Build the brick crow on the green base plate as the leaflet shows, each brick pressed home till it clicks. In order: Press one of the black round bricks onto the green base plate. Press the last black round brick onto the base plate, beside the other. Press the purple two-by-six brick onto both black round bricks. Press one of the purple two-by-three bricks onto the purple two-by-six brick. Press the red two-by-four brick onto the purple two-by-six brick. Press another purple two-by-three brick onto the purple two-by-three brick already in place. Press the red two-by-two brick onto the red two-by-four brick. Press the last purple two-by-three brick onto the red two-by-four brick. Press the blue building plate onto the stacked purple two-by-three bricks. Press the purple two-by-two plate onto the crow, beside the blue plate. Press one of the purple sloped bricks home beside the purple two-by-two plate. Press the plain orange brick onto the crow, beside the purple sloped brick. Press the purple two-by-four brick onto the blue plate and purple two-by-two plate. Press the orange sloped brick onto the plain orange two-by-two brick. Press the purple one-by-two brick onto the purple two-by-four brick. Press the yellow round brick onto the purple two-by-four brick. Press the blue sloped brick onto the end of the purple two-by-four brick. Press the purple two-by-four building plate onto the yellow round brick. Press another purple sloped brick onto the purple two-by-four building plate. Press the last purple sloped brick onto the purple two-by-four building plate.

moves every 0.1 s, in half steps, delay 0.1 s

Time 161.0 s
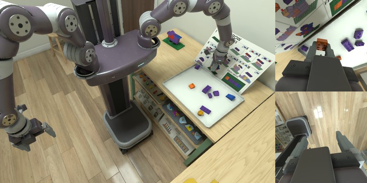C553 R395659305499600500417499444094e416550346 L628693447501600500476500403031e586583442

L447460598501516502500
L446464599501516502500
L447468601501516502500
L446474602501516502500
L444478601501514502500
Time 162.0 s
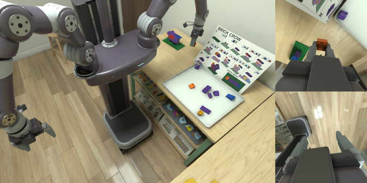C553 R395659305499600499417499444094e416550346 L601681500501600499449500414031e567569474

L445502605503516500500
L444500604503516500500
L446500602501516502500
L446502602501516502500
L444502604503516500500
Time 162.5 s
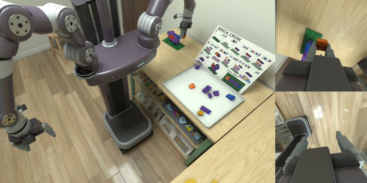C553 R395659305499600499417499444094e416550346 L587682527500600499437499423031e558573489

L444504604503516500500
L446504602502516499500
L446506599500516500500
L449508594503514500500
L460510576503512500500
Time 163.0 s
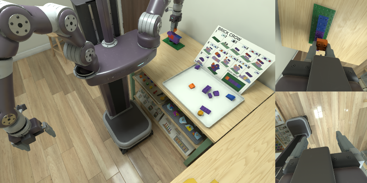C553 R395659305499600499417499444094e416550346 L573683554500600499426499433031e549584503

L470508555503508500500
L485506529
L495504510
hold
hold
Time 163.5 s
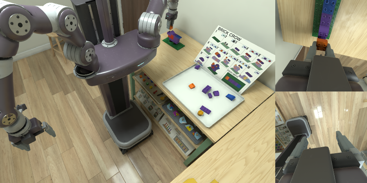C553 R395659305499600499417499444094e416550346 L568685564500600500423500436031e545593509

hold
hold
hold
L502498496
L503498495
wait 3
L499506498500502500500
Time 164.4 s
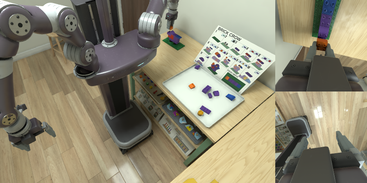C553 R395659305499600499417499444094e416550346 L568685563500600500423500436031e545593508

L499516498
L499522498
L500522497
L503518497
L502516496
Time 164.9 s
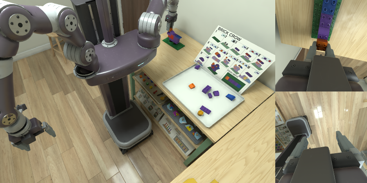C553 R395659305499600499417499444094e416550346 L568690563500600500422500437031e545596509

L502512496
L500508497
L500504497
L500502497
hold
hold
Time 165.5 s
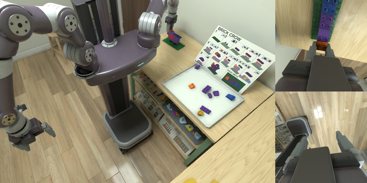C553 R395659305499600499417499444094e416550346 L569692563500600500422500437031e545599509

hold
L502500496
L502502496
hold
L502506499
L502510499
L500514497
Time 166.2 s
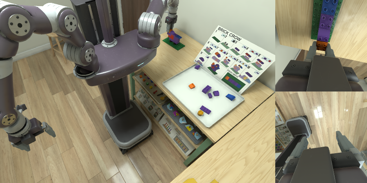C553 R395659305499600499417499444094e416550346 L569693563500600500422500437031e545599509

L500516497
L502514499
L502512499
hold
hold
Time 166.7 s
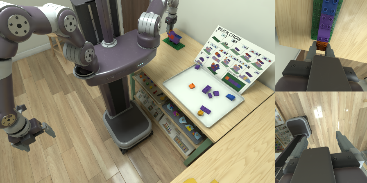C553 R395659305499600500417499444094e416550346 L569693563500600500422500437031e545600509

L500506497
L500500497
L499498498
hold
hold
L500498497
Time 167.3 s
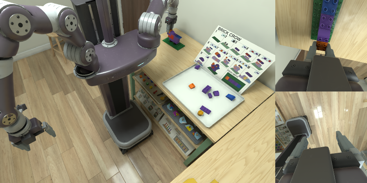C553 R395659305499600499417499444094e416550346 L569693563500600500422500437031e545599509

L502498499500502500512
hold
L500498497500500500500
hold
hold
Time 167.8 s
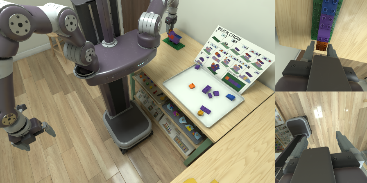C553 R395659305499600499417499444094e416550346 L569693563500600500422500438043e545599509

hold
L500474497
L504454489500498500500
L514452461500488500500
L522466428500478500500
L531478404500472500500
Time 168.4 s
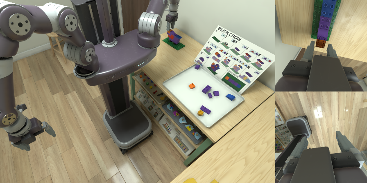C553 R395659305499600499417499444094e416550346 L570687560500600500424500435043e546591507

L535488393498468501500
L537496389498466501500
L537502389498466501500
L537506389497466500500
L537508389497466500500
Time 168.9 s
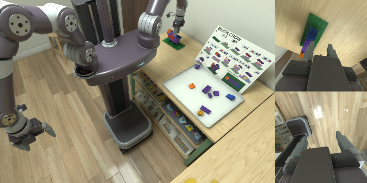C553 R395659305499600499417499444094e416550346 L578684533500600501446501416043e553575494

L537510389497466500500
L535512391500466500500
L536512392500466500500
L538512391497468500500
L537514389497468500500
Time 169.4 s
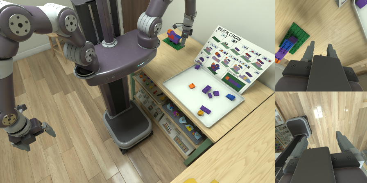C553 R395659305499600499417499444094e416550346 L588687505500600501474501403043e561570480

L536516392499466498500
L536518392499466498500
L535518391497466500500
L536520392497466500500
L535520393499466498500
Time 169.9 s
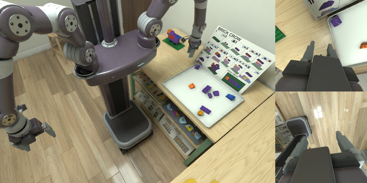C553 R395659305499600499417499444094e416550346 L597691476500600501504501400043e571571464

L535520393499468498500
L536520392499468498500
L536520392499466498500
L536520392499466498500
L535520393497468500500
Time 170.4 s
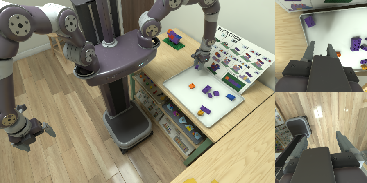C553 R395659305499600499417499444094e416550346 L606697448500600501534501406043e579576445

L535520393497468500500
L535520396499468498500
L534520402499470498500
L526516420499474498500
L520510441497482497500
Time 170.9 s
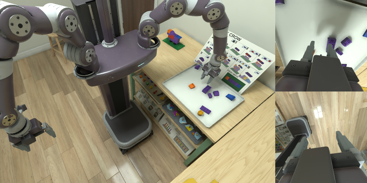C553 R395659305499600500417499444094e416550346 L615702421499600501560501420043e583584426

L511504467497490497500
L505502488497496500500
hold
hold
hold
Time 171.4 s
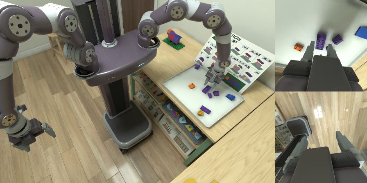C553 R395659305499600500417499444094e416550346 L618704412500600500567500426043e584587421

L498498501
L498500501
L496512501
L494524502
L496532501
L498532501
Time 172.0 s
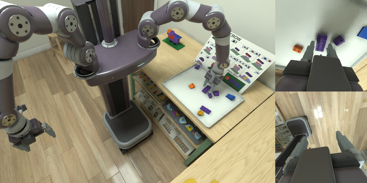C553 R395659305499600500417499444094e416550346 L618708412500600500567500425043e584589421

L498526501
L498518501
L498508501
L498502501
hold
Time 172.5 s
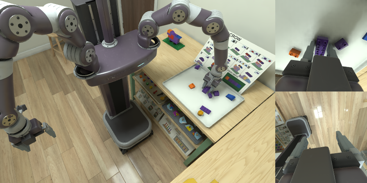C553 R395659305499600500417499444094e416550346 L617713412500600500567500425043e585595420

hold
hold
hold
L497498503
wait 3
L498498501500500500460
L498498501500500500460
L498498501500500500460
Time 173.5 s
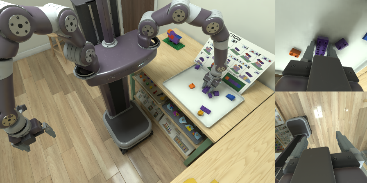C553 R395659305499600500417499444094e416550346 L617713412500600500567500426041e585595421

hold
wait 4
L498476504
L497454508
L491446532500490500500
L483450560500480500500
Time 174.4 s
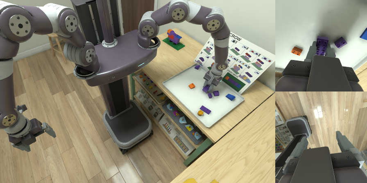C553 R395659305499600500417499444094e416550346 L617709413500600500567500425031e584590421

L477458583500472500500
L473468597501468502500
L471476604501466502500
L469478606501466502500
L469476606501466502500
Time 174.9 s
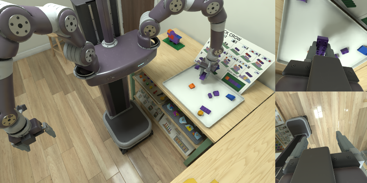C553 R395659305499600500417499444094e416550346 L612699431500600500581500441031e581579436

L469476606501466502500
L469476606501466502500
L471478604501466502500
L471478604503466500500
L472478606503466500500
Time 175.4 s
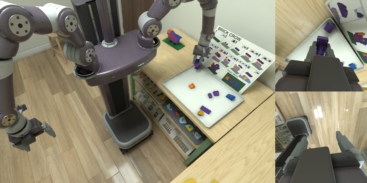C553 R395659305499600500417499444094e416550346 L604693462500600499596500472031e576573455

L472478606501466502500
L471480607501466502500
L471482607503466500500
L471484607503466500500
L472486606501466502500
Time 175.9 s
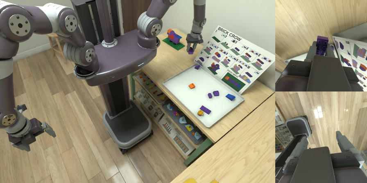C553 R395659305499600499417499444094e416550346 L597688489500600499600500503031e568570471

L472486606501464502500
L471486607503464500500
L471488607503466500500
L471490607503466500500
L472492606501466502500
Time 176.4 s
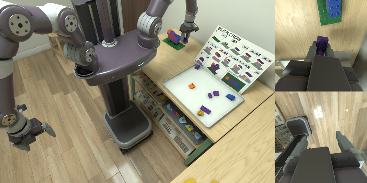C553 R395659305499600499417499444094e416550346 L590684517500600499594500534031e560573486

L472496603500466500500
L473500597503468500500
L479504579503474500500
L486506557503480500500
L492506531
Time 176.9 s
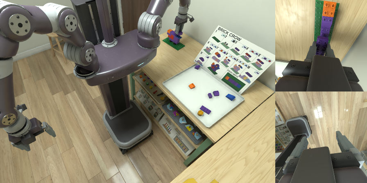C553 R395659305499600499417499444094e416550346 L583684542500600499581501559031e554582498

L497504508
L500500500
hold
hold
hold
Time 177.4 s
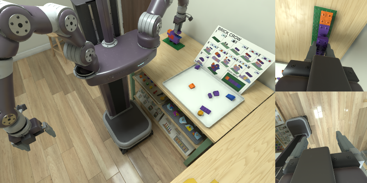C553 R395659305499600499417499444094e416550346 L582685547500600500578500562031e553584500

hold
hold
L502500496
hold
L500498497
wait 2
L499508498
L499520498
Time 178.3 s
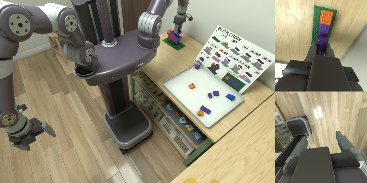C553 R395659305499600499417499444094e416550346 L582685546500600500578500562031e553584500

L500524500
L500520500
L500514497
L500510497
hold
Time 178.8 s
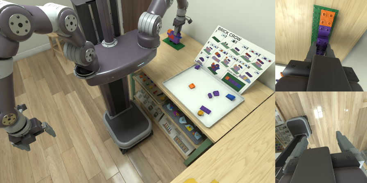C553 R395659305499600499417499444094e416550346 L582690546500600500578500562031e554589501

hold
hold
L499506498
L499510498
L499520498
L499528498
